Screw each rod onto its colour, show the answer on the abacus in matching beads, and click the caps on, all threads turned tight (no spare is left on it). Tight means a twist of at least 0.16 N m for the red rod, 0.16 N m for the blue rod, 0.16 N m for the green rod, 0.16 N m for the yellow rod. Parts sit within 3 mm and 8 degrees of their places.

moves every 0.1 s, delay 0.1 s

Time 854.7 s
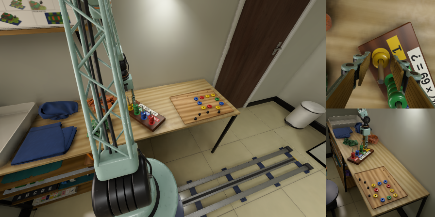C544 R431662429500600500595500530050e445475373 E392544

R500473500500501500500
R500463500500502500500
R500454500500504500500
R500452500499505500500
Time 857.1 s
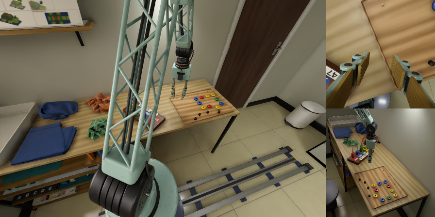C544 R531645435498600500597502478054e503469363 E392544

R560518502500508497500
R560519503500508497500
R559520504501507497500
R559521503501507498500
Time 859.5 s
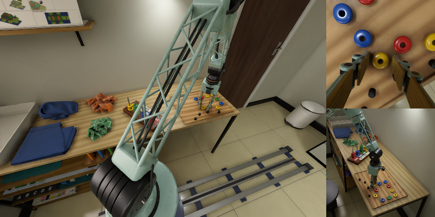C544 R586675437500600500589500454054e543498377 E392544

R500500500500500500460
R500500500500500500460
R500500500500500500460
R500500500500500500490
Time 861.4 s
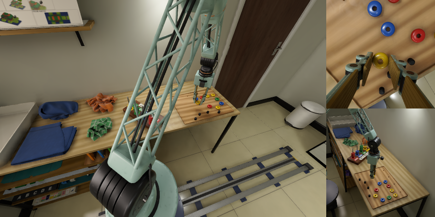C544 R568658436502600501592499460039e527483370 E392544

R438480497499491502500
R438481497499491502500
R438481498499491503500
R437482498499491503500
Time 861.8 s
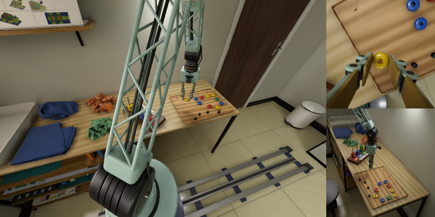C544 R542649435502600501596498472039e510473366 E392544

R437483497499490503500
R437485497499490502500
R437485497499491502500
R436486498499491502500
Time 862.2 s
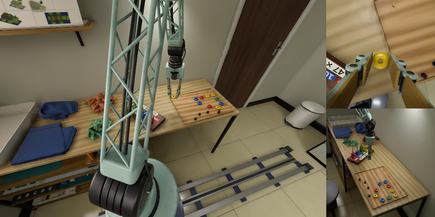C544 R516641434502600501599498486039e494466361 E392544

R436486497499491502500
R436488497499491503500
R436488497499491503500
R436490498500490503500
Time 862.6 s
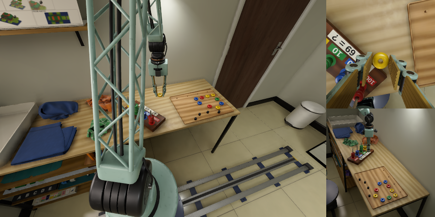C544 R489635432503600500600497499039e479461356 E392544

R435490497500490503500
R435492497499491503500
R435494497499491503500
R437497498499491502500
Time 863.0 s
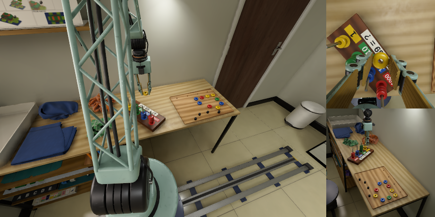C544 R462631431502600501599498512039e466459352 E392544

R440499497500491502500
R449504498500492503500
R461508499499492503500
R475509500499494503500
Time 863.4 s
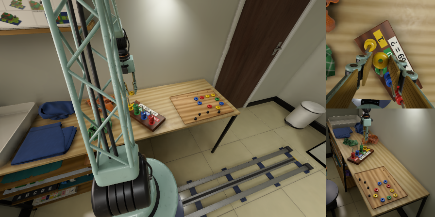C544 R438631430503600501597497525039e454459351 E392544

R485508500
R494504500
hold
hold
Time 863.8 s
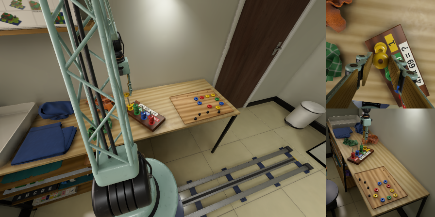C544 R430634429501600500595499530039e450461353 E392544

hold
hold
R500504500
R500508501
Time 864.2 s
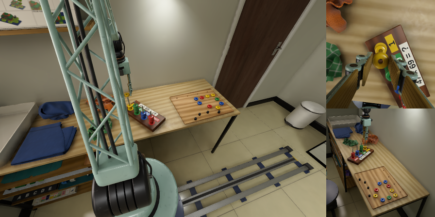C544 R431634429500600500595500530039e450461354 E392544

R500512501
R500515500
R500523500501499500500
R500529500
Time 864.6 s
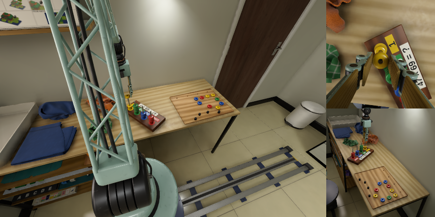C544 R431638430500600499595500530039e450463357 E392544

R500532500
R500531500
R500526500
R500521500
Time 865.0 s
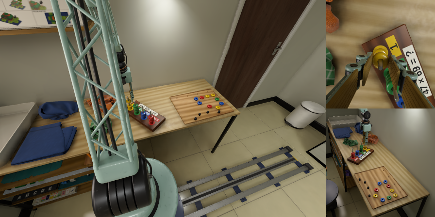C544 R431651430500600500595500531039e447469366 E392544

R500513499
R500508500500500500511
R500503500
hold
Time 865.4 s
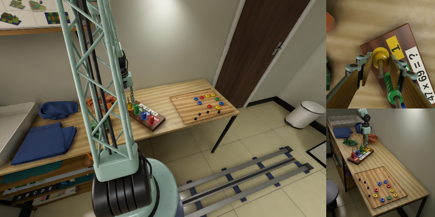C544 R431658430500600500595500531039e446472370 E392544

hold
hold
hold
R500494499
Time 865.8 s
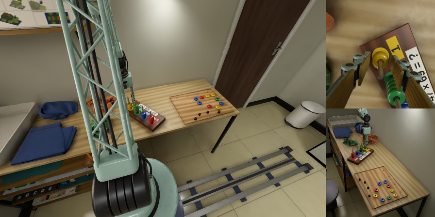C544 R431658430500600500595500531050e446473370 E392544

R500486500500501500504
R500472500
R500461500500502500500
R500453499500504500500
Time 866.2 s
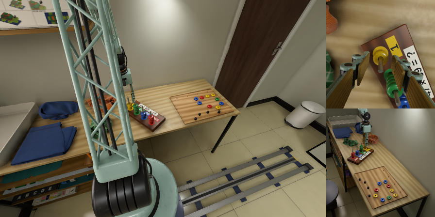C544 R431650430500600500596500530054e447469366 E392544

R502453501500505500500
R512461504499506500500
R525470507499507500500
R541481512499507500500
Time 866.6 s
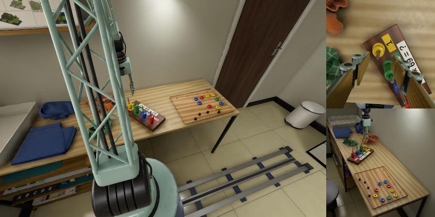C544 R434632430500600501598500522054e451461353 E392544

R553489515499508500500
R560497517499508500500
R561501517500508499500
R562503516500507498500
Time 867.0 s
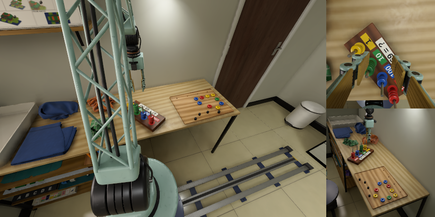C544 R456628437498600500599502511054e463460353 E392544

R561506516500507498500
R561508517500508498500
R561509517501508498500
R561510517501508497500
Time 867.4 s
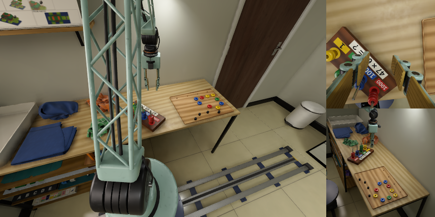C544 R481630443498600499600502500054e475463359 E392544

R561510516501508497500
R561512517500508497500
R561512516500507498500
R561514517501507498500
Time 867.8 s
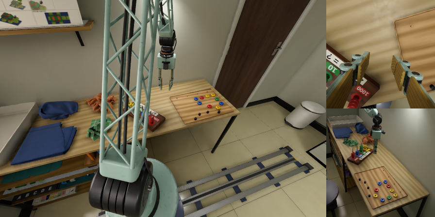C544 R507634450498600499599502489054e488468366 E392544

R560514517501508498500
R559515517501508497500
R560516517501508497500
R560516516501508498500
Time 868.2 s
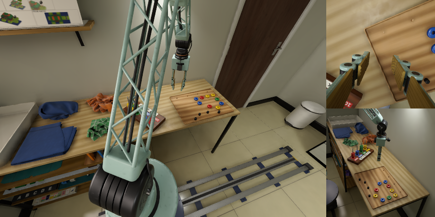C544 R531640457498600499597501478054e503476373 E392544

R560516516501507498500
R560517517501507498500
R560518517501508497500
R559519516501508498500
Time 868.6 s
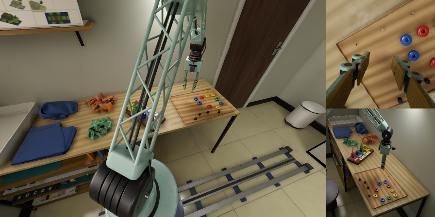C544 R556646464498600499594502467054e517487380 E392544

R559520517501508498500
R559521517502507498500
R558522516502507497500
R556522515502507497500
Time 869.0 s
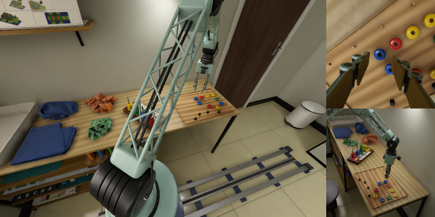C544 R581654471498600499590501457054e533501386 E392544

R551523515501507498500
R542522512501506498500
R533520510501505498500
R520515507
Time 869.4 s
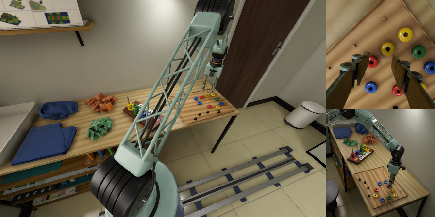C544 R601662476498600499586501448054e545516391 E392544

R511511504502502498500
R505505501
hold
R500500501
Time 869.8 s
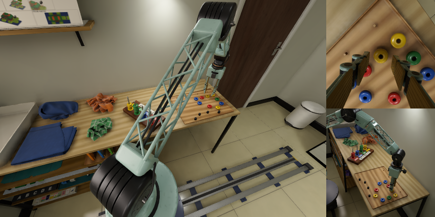C544 R605666477499600500584501446054e549521393 E392544

hold
R500502500
R500506500
R500511500
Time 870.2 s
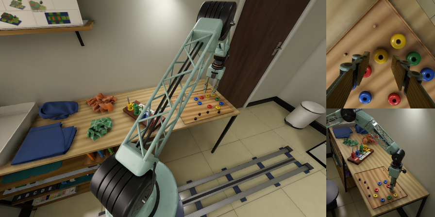C544 R605666477500600500584500446054e549521393 E392544

R500517500
R500519500
R500517500
R500510500
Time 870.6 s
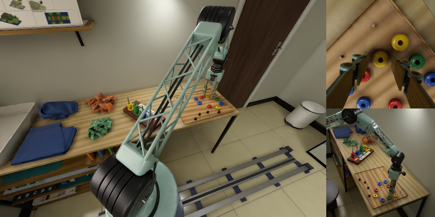C544 R605673477500600500584500446054e550524394 E392544

hold
hold
R500500500500500500460
R500500500500500500460
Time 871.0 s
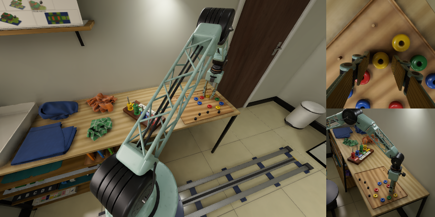C544 R605675477500600500584500446054e551526395 E392544

R500500500500500500460
R500500500500500500460
R500500500500500500490
R500500500500500500490
R500500500500500500490
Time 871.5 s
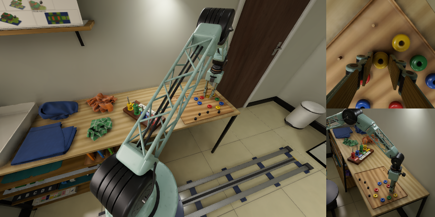C544 R605675477500600500584500446038e551526395 E392544

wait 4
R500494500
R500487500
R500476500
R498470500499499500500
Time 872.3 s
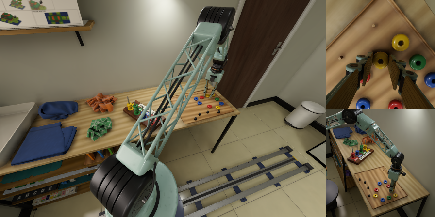C544 R605672477500600500584500446038e550524394 E392544

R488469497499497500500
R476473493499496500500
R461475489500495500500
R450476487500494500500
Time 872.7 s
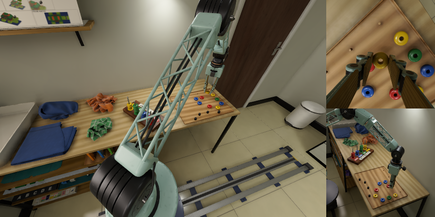C544 R600660476500600500586500449038e545515391 E392544

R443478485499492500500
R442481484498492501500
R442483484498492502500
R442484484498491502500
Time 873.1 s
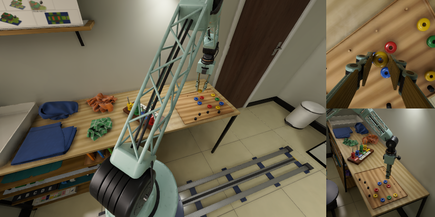C544 R578651470502600502591499458039e531497385 E392544

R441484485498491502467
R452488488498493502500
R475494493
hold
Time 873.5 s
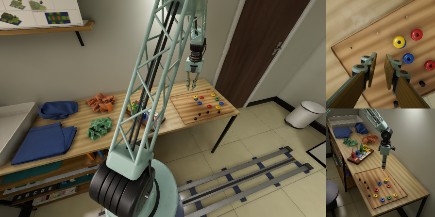C544 R555645464502600502595498469014e517485379 E392544

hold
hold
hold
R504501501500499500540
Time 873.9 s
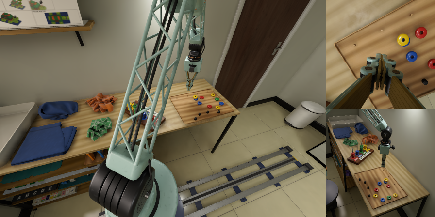C544 R553645463501600500595500470000e516485379 E392544

R510504503500497500540
R520510506500489501540
R528516509500481501540
R534523511500476500540
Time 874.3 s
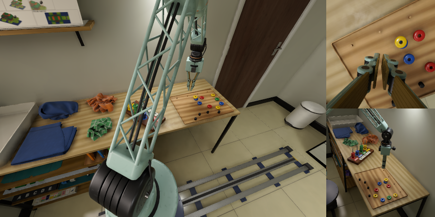C544 R558646464500600500597500477014e519488381 E392544

R533526511500475500500
R528527509501474499500
R520524505501475499500
R510518503501478499500
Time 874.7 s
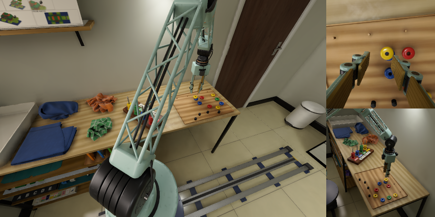C544 R571657468499600499599501513053e529499387 E392544

R505512502501482499500
R502505500501489499500
hold
R500500500501500499500
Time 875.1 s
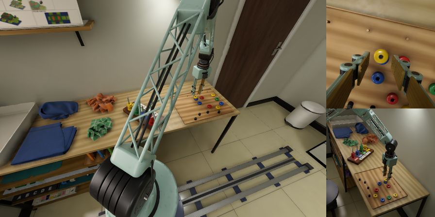C544 R574662469499600499592501538053e531503389 E392544

hold
hold
R500505500
R500511500
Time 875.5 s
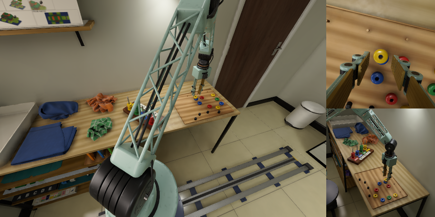C544 R574662469500600500592500539053e531503389 E392544

R500517500
R500518500
R500515501
R500510501
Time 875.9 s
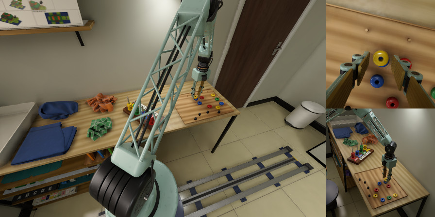C544 R574668469500600500592500538053e532506391 E392544

R500504500
hold
hold
R500500500500500500460
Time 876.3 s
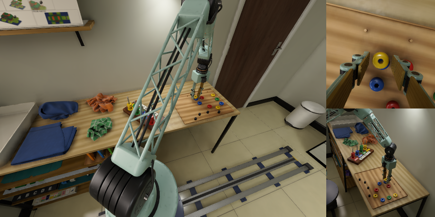C544 R574671470500600500592500538053e533507392 E392544

R500500500500500500460
R500500500500500500460
hold
R500500500500500500460
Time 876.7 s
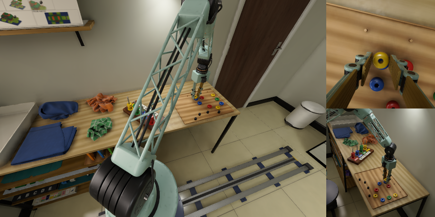C544 R574671470500600500592500538039e533507392 E392544

R500500500500500500490
R500500500500500500490
R500500500500500500490
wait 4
R500494500
R499487500
R494478498
R487474496
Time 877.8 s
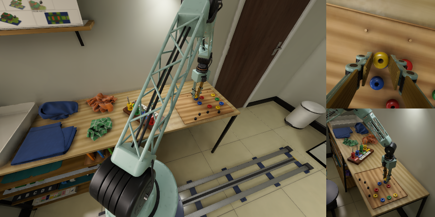C544 R574668470500600500592500538039e532506391 E392544

R472471493
R458472489
R448475486
R445476484
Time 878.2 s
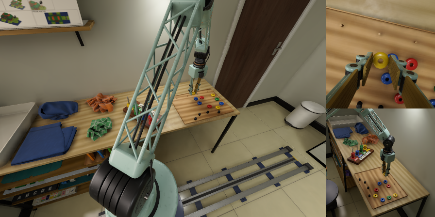C544 R563657467501600501592499538039e524495385 E392544

R443479484
R443481484
R442482485
R442483484
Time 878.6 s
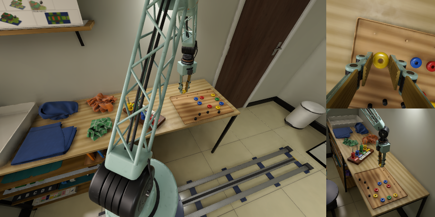C544 R540648460502600501592498538039e509482378 E392544

R442484484
R442485484
R441485484
R440486484
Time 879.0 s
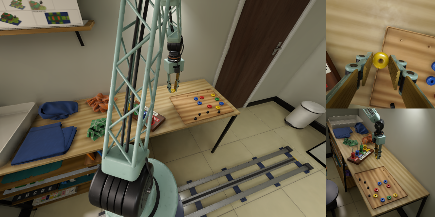C544 R515641453502600501592498538039e494473371 E392544

R441488484
R441488484
R441489484
R440490483
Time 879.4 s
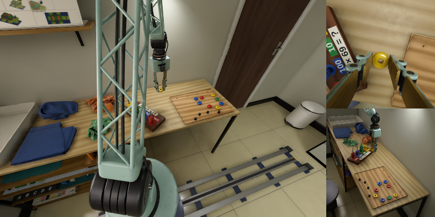C544 R490635446502600501592498538039e480466364 E392544

R440491484
R439492483
R439493484
R440496484
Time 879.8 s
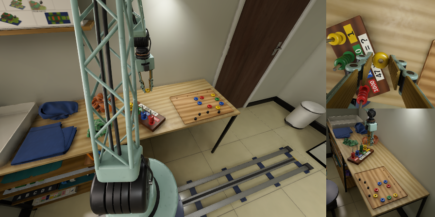C544 R465631439502600501592498538039e467461357 E392544

R442499485
R446501485
R455505487
R465508490
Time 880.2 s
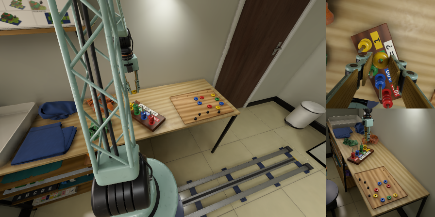C544 R442630433502600501592498538039e456460352 E392544

R477509495
R487508498
R495505500
R499502500
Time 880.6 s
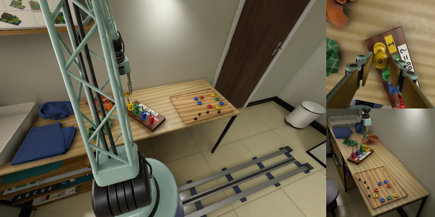C544 R431633430501600500592499538039e450461353 E392544

hold
hold
R500504500
R500509500
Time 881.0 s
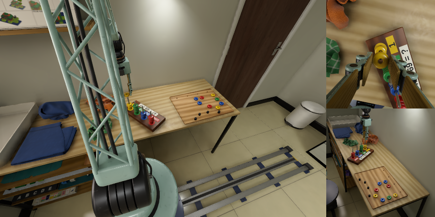C544 R431634430500600500592500538039e451461353 E392544

R500515500
R500518499
R500525500
R500531500
